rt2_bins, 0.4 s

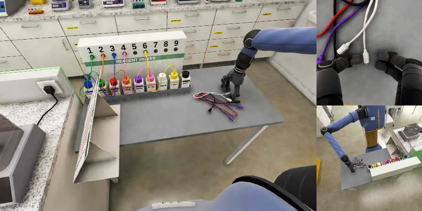R 687 -640 802, 0 0 -100, 100 -8 0, 30, tips 0 -27 158, 15 25 160, -15 25 160. Base. Camera 130 -28 1508, 62 -16 -77, -25 -97 0

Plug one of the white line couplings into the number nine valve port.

0 126 137 129 128 128 177 203 128 128 128 128 129 129 128 128 128 128 128 128
